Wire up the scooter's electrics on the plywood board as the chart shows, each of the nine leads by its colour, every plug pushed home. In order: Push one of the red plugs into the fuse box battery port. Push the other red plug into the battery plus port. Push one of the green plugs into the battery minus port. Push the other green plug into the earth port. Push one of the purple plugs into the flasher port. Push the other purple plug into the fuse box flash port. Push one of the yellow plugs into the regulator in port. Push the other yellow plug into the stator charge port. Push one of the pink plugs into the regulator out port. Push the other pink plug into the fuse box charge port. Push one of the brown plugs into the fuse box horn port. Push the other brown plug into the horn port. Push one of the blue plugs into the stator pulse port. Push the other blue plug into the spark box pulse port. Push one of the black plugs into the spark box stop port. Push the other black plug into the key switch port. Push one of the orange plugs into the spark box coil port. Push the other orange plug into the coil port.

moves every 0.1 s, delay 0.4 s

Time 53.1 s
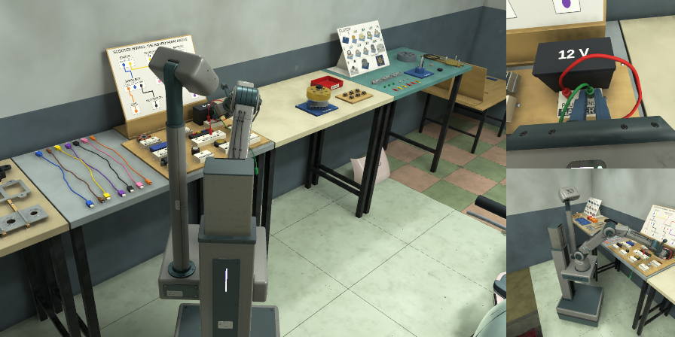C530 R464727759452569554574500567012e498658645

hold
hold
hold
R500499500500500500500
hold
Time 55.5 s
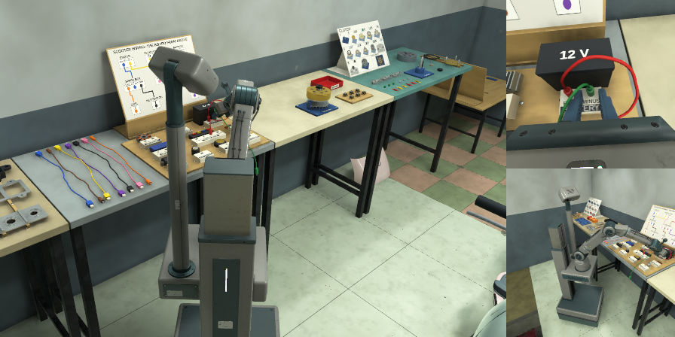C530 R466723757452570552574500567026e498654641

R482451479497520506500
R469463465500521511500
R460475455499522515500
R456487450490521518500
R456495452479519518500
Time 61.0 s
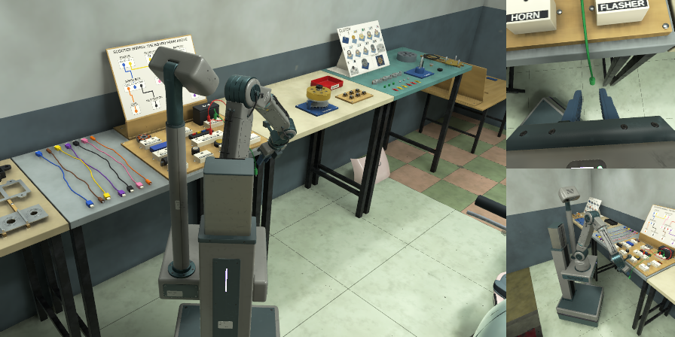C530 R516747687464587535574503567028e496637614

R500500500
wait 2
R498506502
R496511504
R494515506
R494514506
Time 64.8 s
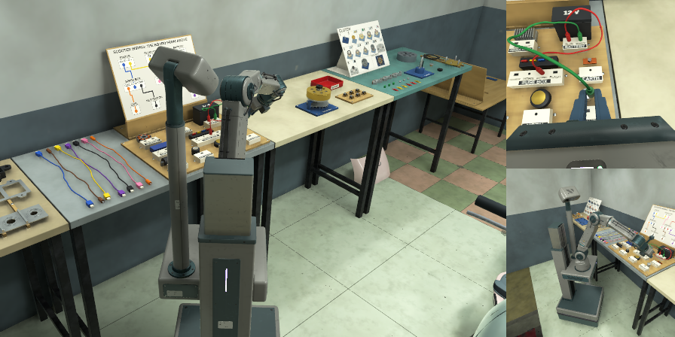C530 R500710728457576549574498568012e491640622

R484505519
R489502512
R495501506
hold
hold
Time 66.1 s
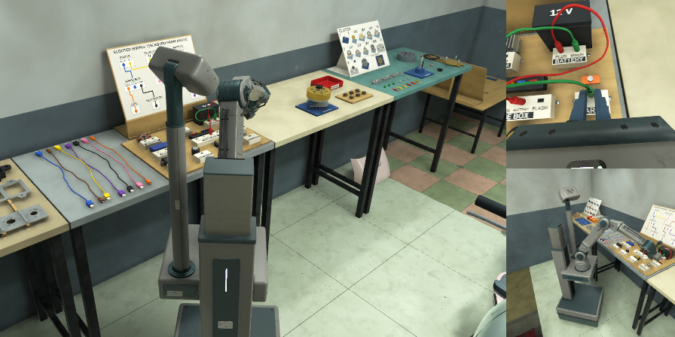C530 R487722742456576548574500567012e488648635

R501505500
R500505499
R500504500
R500504500
hold
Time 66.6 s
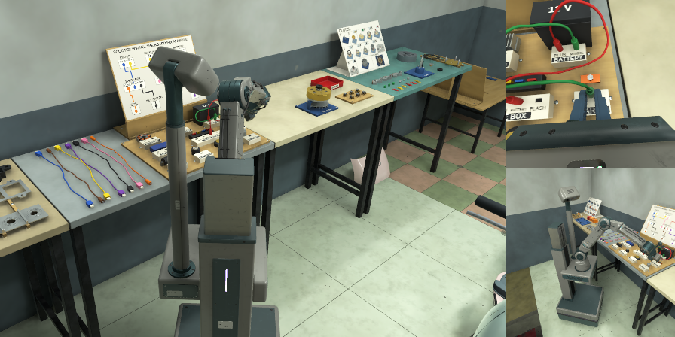C530 R488724742456576548574501567012e488649636

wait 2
R500506500
R500508500
R500511500
R500512500
hold
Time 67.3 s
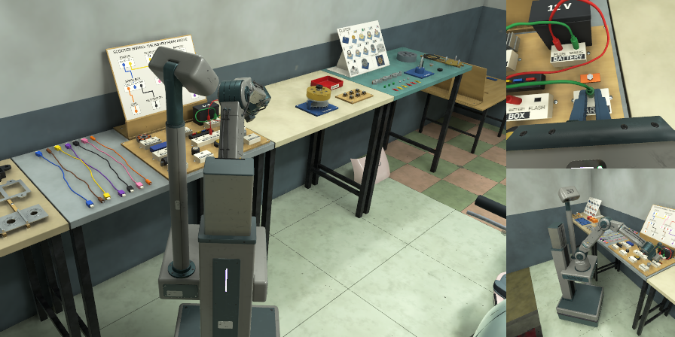C530 R488725742456575549574500567012e489649636

hold
R500505500
R500502500
R500500500
R500498500
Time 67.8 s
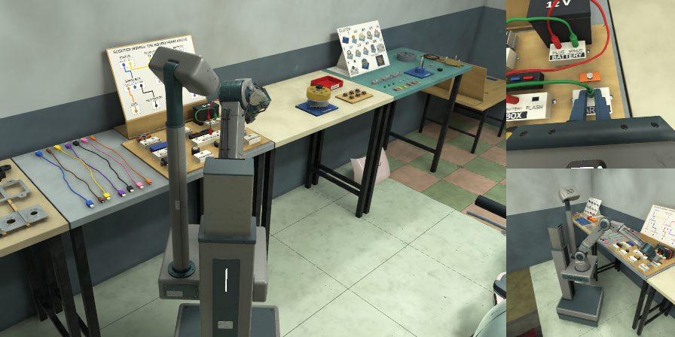C530 R488727742455575549574501567012e489649636

hold
hold
R500498500500500500514
Re497500501
hold
hold
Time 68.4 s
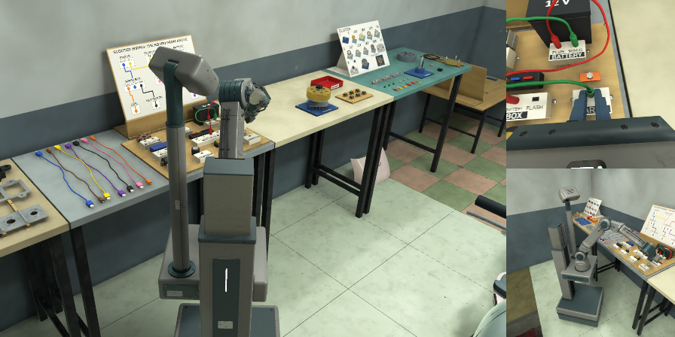C530 R488727742456576548574501567012e489649636

hold
hold
R503493495
R507485491
R513473485
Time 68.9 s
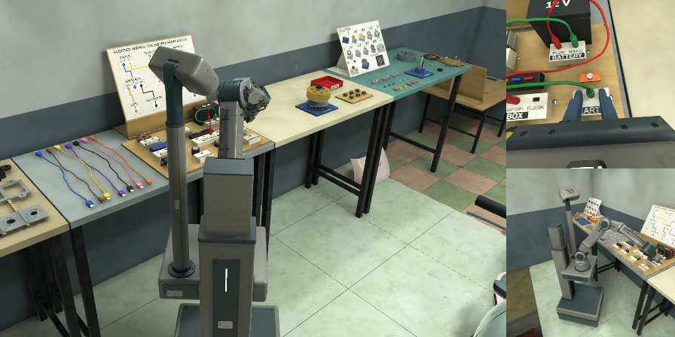C530 R488726742456576548574501567026e488649636

R513467483500500499500
R503468479501500497500
R488476476502500496500
R471485466504500494500
R461492455504500493500
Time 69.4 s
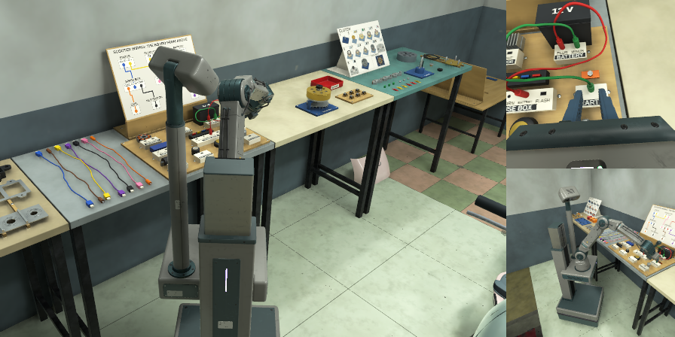C530 R492717737456576548574500567026e489645630

R454496446497500492500
R453498445488501491500
R452500446481501489500
R452500446477501488500
R453500446476501487500
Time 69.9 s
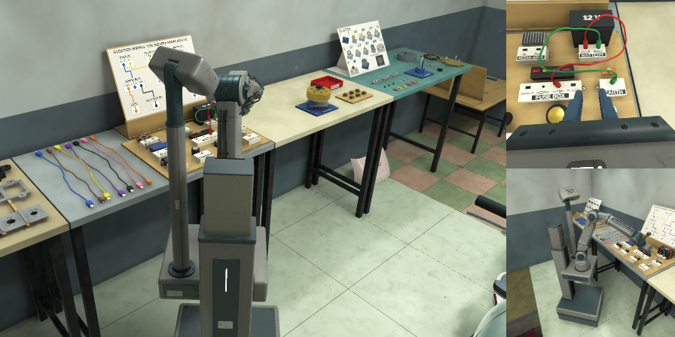C530 R478709718464578551574490567026e485634606

R454500446478501486500
R454500445481501486500
R453500445483501486500
R452500445485501488500
R452500445488500490500
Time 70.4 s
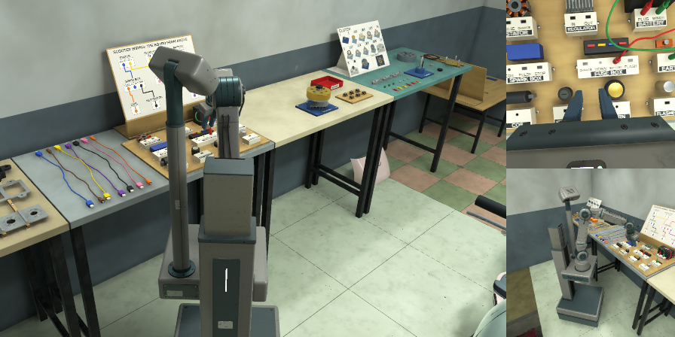C530 R455709689484597521573497568026e483631594

R452500445490500493500
R452500445490500495500
R452500445491500498500
R452501445491499501500
R452500444489498503500
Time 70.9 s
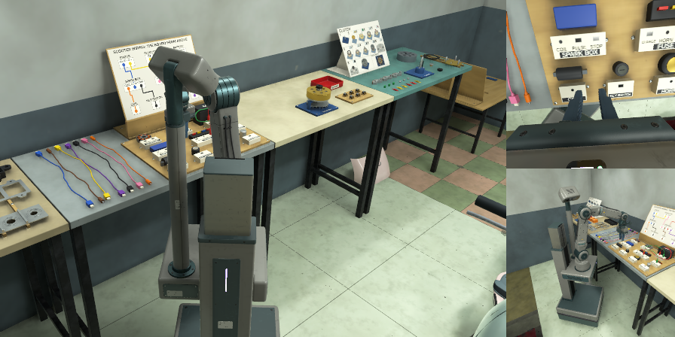C530 R433709661504600499573497568026e479631591

R453501445486497501500
R452504445480497494500e462509514
R452508446476497485500
R455516451475498477500
R463524458477498472500
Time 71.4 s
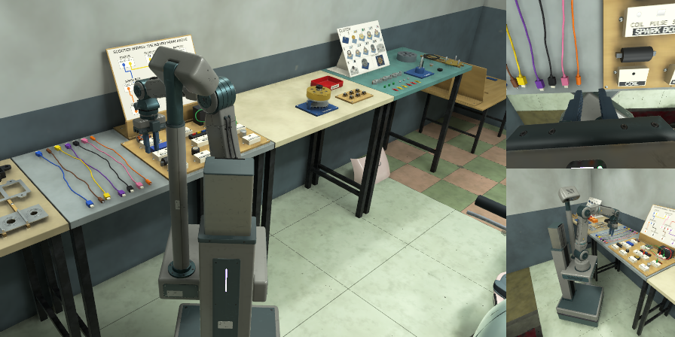C530 R410709632506598482572508569026e474632590

R476532471481499473500
R486536484486500477500
R495529495491501485500
R499520499495500492500
R501509500498500497500
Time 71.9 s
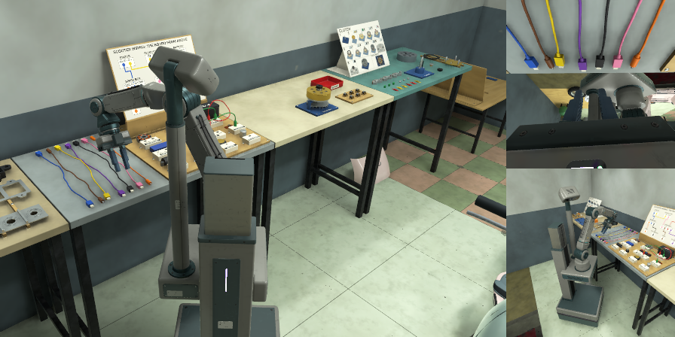C530 R391718609542576450572505569026e442645601

R501503500499500499500
hold
hold
R501506499
R502513497500501499500
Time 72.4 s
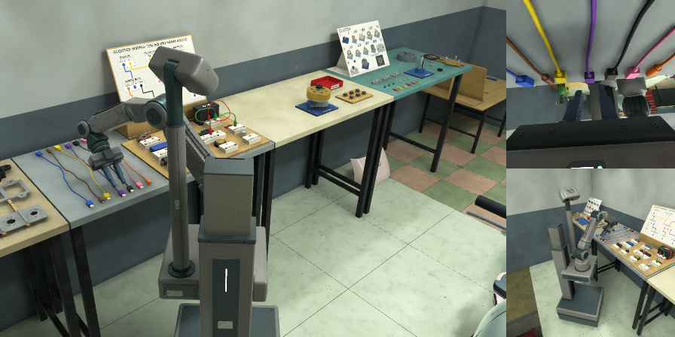C530 R390727607552564444573500568026e432654606

R503516496
R504515496
R503511497
R502508498
hold
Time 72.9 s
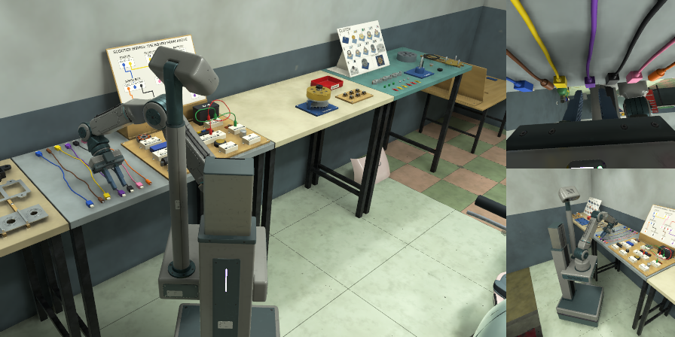C530 R390731606553564444574499568026e431655606

hold
hold
R500500500500501500474
hold
hold
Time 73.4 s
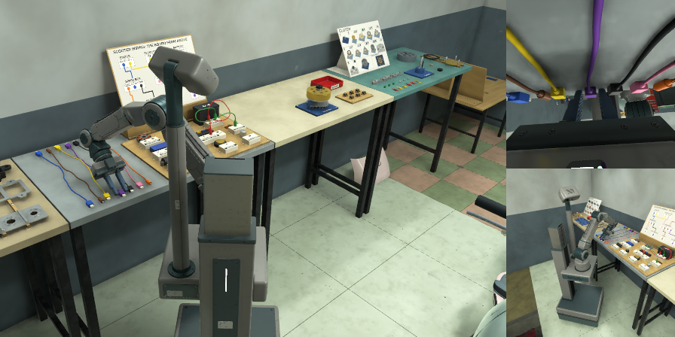C530 R391735605553564444574499568026e431655606

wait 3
R497494505501499503500
R493486512503500507500
R486473522508500516500
R481464531513500525500
R481459536518501532500
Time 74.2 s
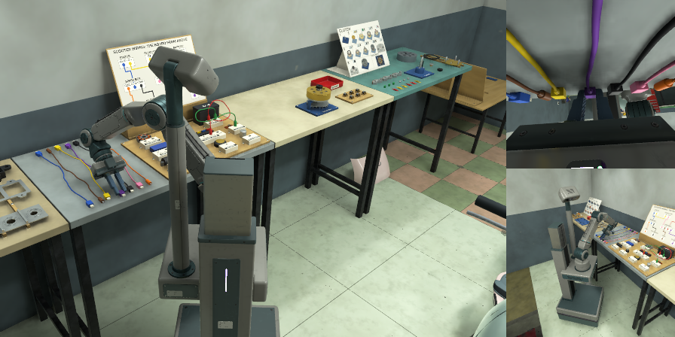C530 R391735606552564443574499567017e431655606

R486460539521502535500
R495461544524502534500
R505462549526503531500
R520466553523504519500
R533471554518505506500
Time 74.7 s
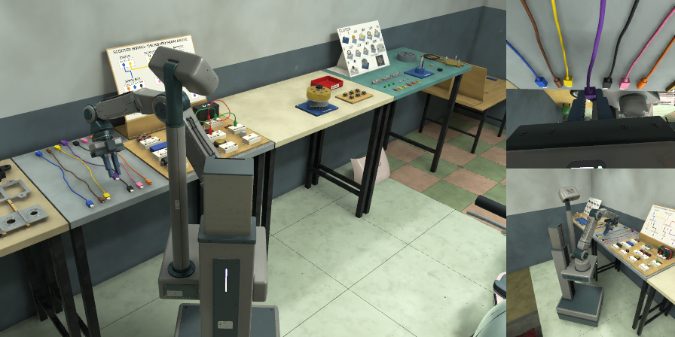C530 R383719619522588458572515568017e448643602

R543479554512505495500
R550485551509505491500
R555487549507504491500
R556488548506503492500
R556489548505502494500
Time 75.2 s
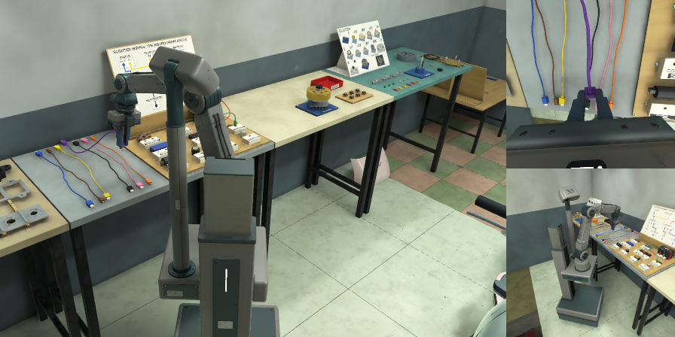C530 R390703645487599492570515570017e467634595

R555489549505501497500
R555489548505500500500
R555489548506500502500e507501507
R555489548508500504500
R555489548510499505500
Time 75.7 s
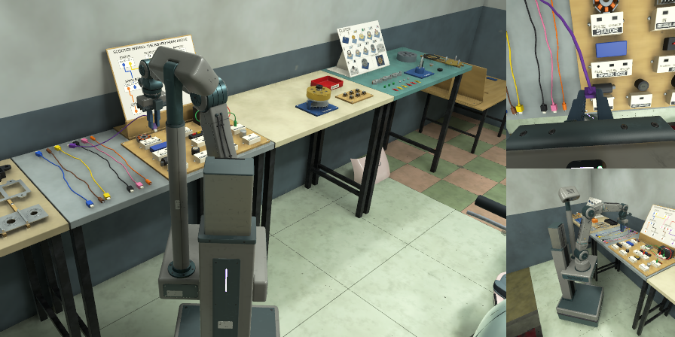C530 R417696670499600504574498567017e471634598

R556488548512499507500
R555488548514499509500
R554488548517499510500
R555489548519499509500
R556490547522499509500
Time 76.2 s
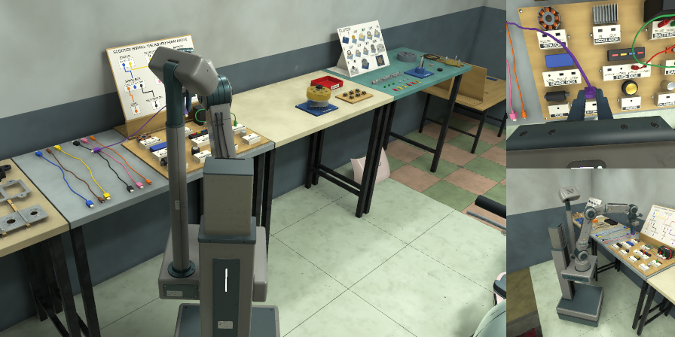C530 R444691696492598517574494567017e476634603

R557491545523499508500
R559495539522498507500
R560501529518498506500
R556512509505499506500
R549523489492499506500
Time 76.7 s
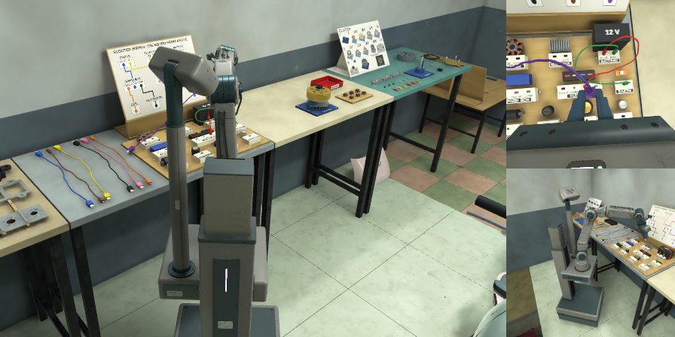C530 R471685721475586545574487566017e484635607

R538536471486499507500
R529546463487499508500
R518553468493499508500e506501502
R508556482499499506500
R501552495502500503500
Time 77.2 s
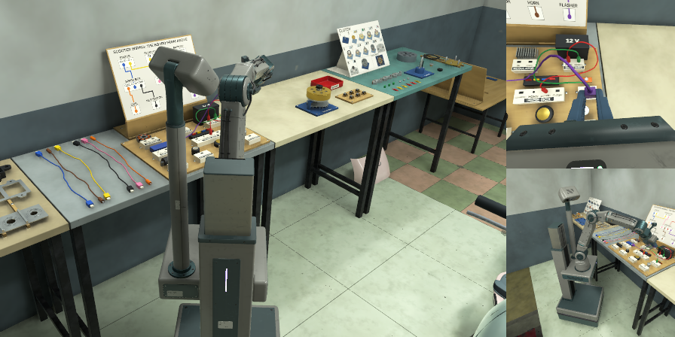C530 R498690728465577553574488566017e492637614

R498541500
R497527503501500500500
R497516503
R499507501
R499502500
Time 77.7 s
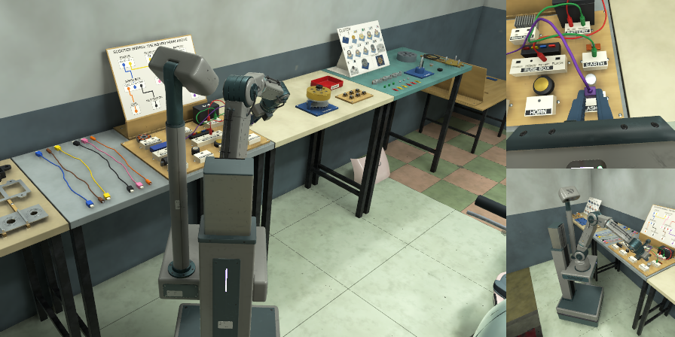C530 R505716718457577547574500567017e495638617

hold
hold
R500502500501501501500
R500503500
R500505500
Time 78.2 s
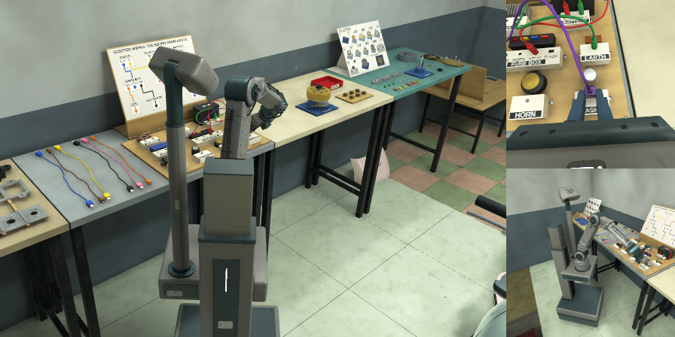C530 R504722719457576548574500567017e495639619

R500505500
R500505500
R500505500
R500504500
R501505499
hold
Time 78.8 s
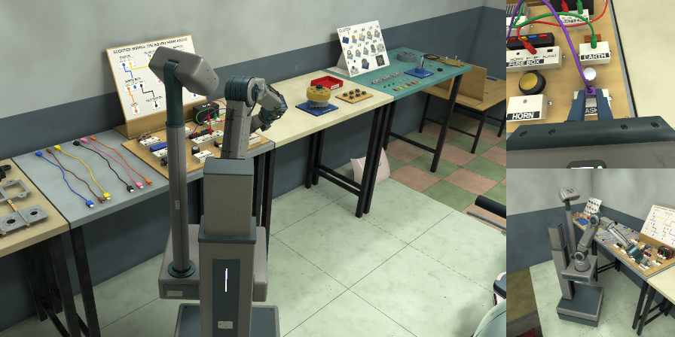C530 R504724719456576549574500567017e495640620

hold
hold
R500505499
R500508499
R500510499
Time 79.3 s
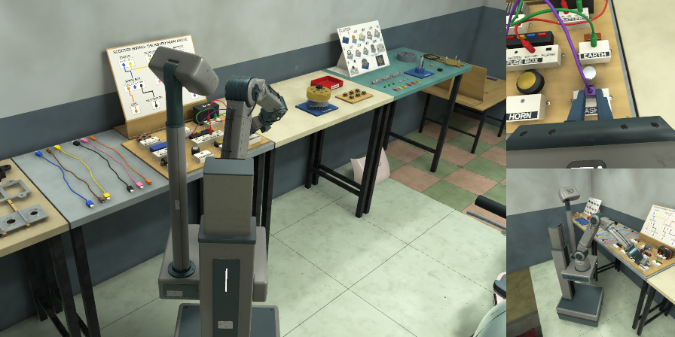C530 R504725719456575549574500567017e496640620

R501511500
R501512500
hold
R500505499
R500502499
R500500499
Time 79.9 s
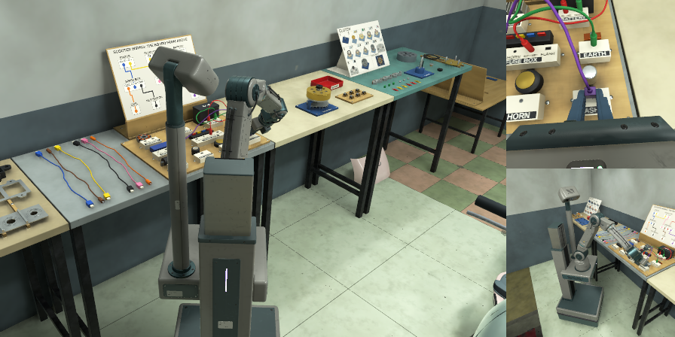C530 R504727719456575550574500567017e496640621

R500498499
hold
hold
hold
R500500500
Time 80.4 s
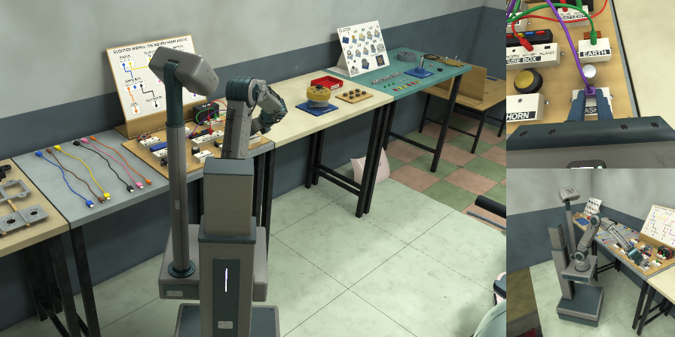C530 R504727719456575549575500567017e496640620

hold
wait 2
R500500499500500500510
R500500499500500500509
hold
hold
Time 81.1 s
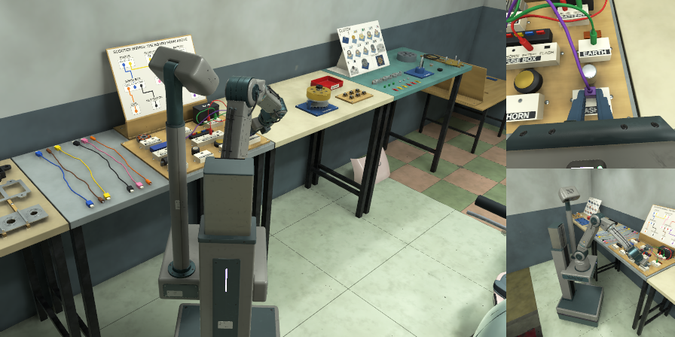C530 R504727719456576549574500567017e496640621

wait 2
R504493496
R508483491
R512467486499502500500
R513455484498504499504
R507450488497507498500
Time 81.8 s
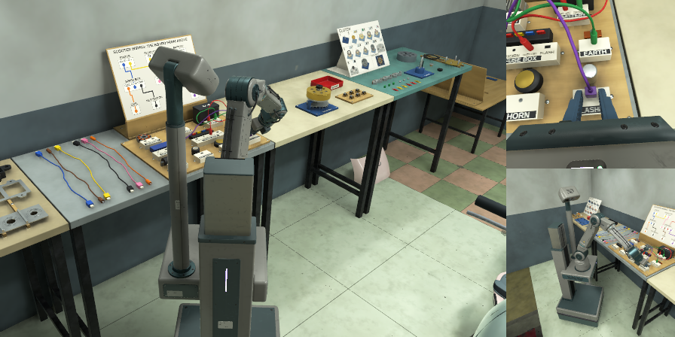C530 R504726718456576549574500567026e496640620

R498453493498510498500
R478464496499512499500
R460474495502514501500
R443487494504516506500
R434496492504518511500
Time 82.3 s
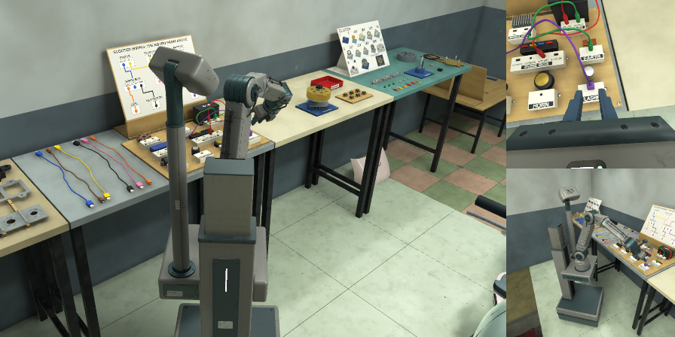C530 R508706712463578550580500559026e494634607

R430504492498518517500
R429507492492516522500
R432509493485512525500
R436508492479509525500
R444507493471506520500
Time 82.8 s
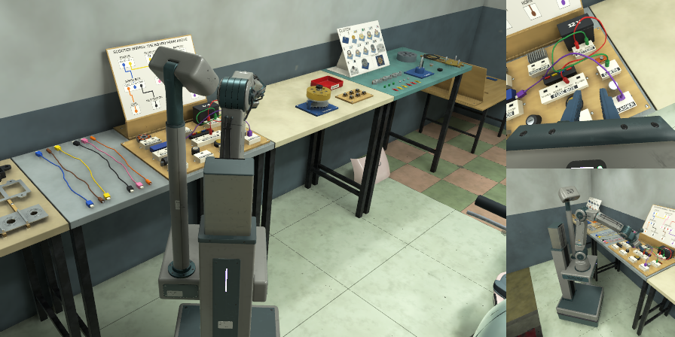C530 R481699708469572561593511534030e490631588

R452508495465504514500
R459508496461504509500
R464508496459504504500
R468509496459504500500
R470512497459504498500e474531562
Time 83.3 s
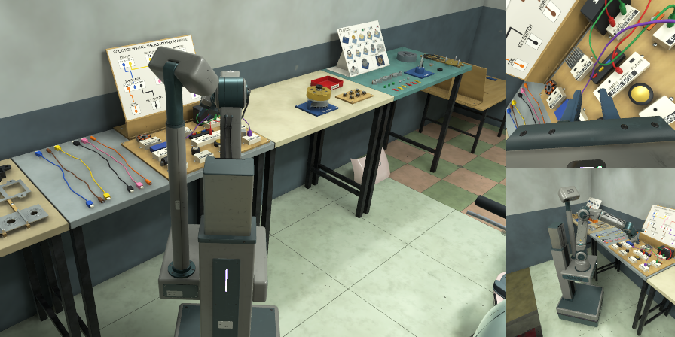C530 R450703703451580535586550505030e486632598

R470515497459505496500
R471519497460506494500
R477526497462507492500
R485530498466506491500
R493526499475504494500
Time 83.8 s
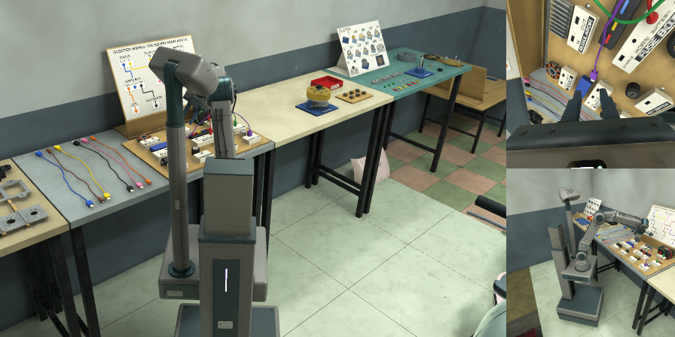C530 R434708701454586478586537464030e473645627

R498518500485503496500
R501508499
hold
hold
R500500500
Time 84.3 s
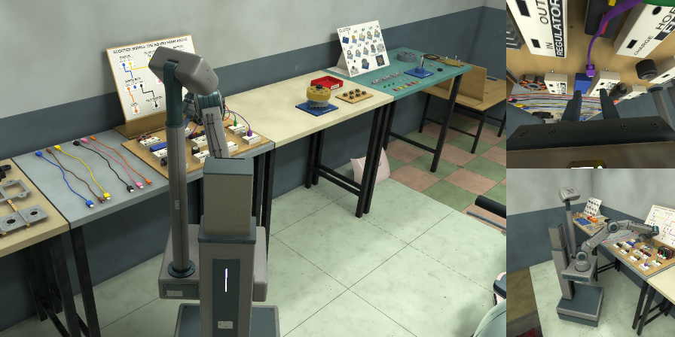C530 R427720700462571441584501446030e466665649

hold
R499503499
R499509498
R498515497
R497519496501501499500
R496520496
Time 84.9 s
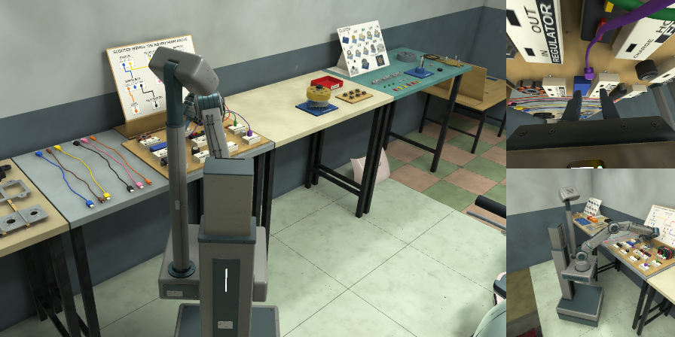C530 R427721700462571441584500446030e466665649

R497517496
R498512497
R499507498
R500504499
R500502500
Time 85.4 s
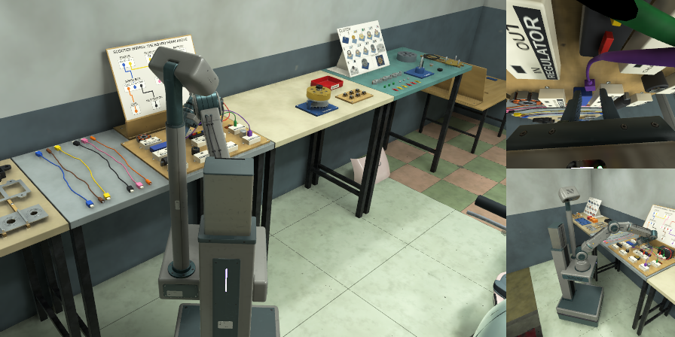C530 R425730698462572442584500445030e464665648

hold
R500500500500500500470
hold
hold
hold
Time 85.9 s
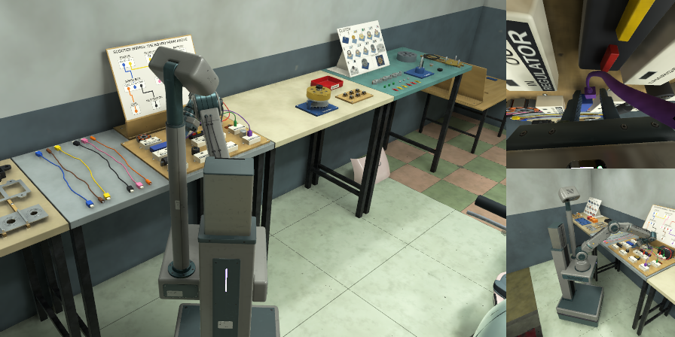C530 R425732697462572442584500445030e464665648

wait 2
R502491500507499502500
R505481500515497504500
R508468500527494507500
R510464502535492509500
R511462502541492509500
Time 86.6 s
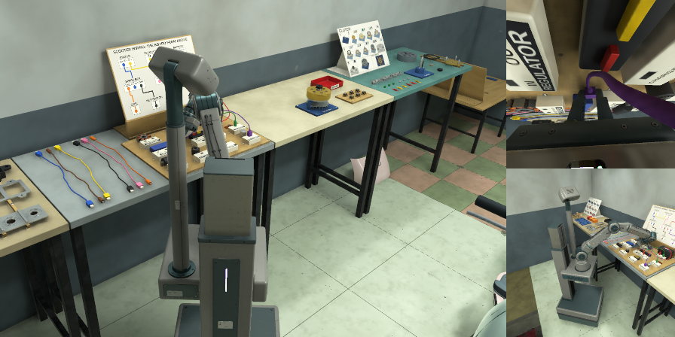C530 R425732697461573443584502446017e465664647

R513464502542493508500
R515467502543493506500
R518468503543493504500
R523469503543494500500
R529470504542494496500
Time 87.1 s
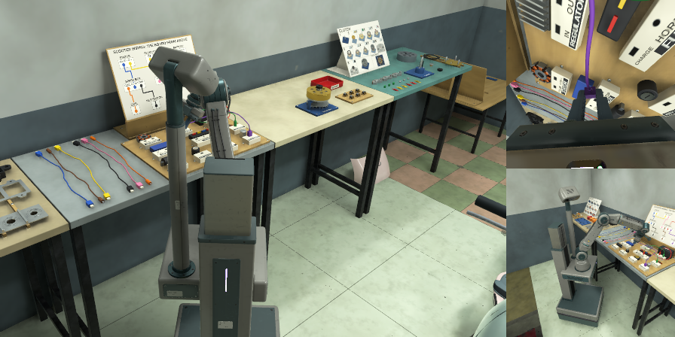C530 R430715698452587487585543470017e474642622

R541473506539492488500
R553477509533490481500
R564485511521486477500
R570495513509482476500
R569508515505480480500
